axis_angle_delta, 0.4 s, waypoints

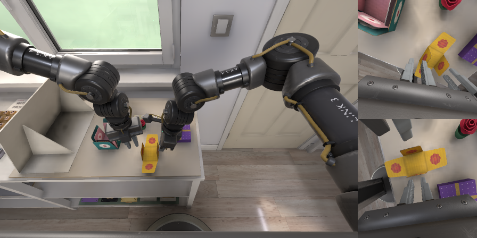R 425 69 76, -1 33 -94, 100 2 0, 18. L 421 181 96, -3 -5 -100, 28 -96 4, 18. Base. Head 0 50. Camera 127 0 601, 64 0 -77, 0 -100 0

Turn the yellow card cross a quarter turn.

right position: -0.1 -7.9 -2.6; rotation: -0.93 -0.01 -0.35 2.1
left position: 0.1 -2.4 0.6; rotation: 0.15 -0.15 -0.98 15.0
base: 0.0 0.0 0.0
head: -0.1 0.0
